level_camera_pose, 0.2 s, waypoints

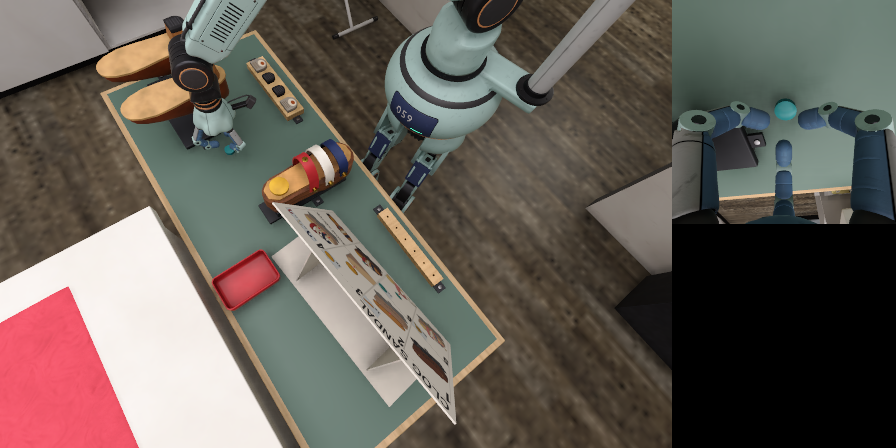R -237 711 480, 0 100 0, -8 0 -100, 32, tips 0 -24 132, 21 12 132, -21 12 132. Base. Camera 746, 7 94 35, 100 -7 0
R441678370500600500492500400032t500500500i500500500m500500500 B500500500

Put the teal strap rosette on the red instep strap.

R441679370500600500492500400032
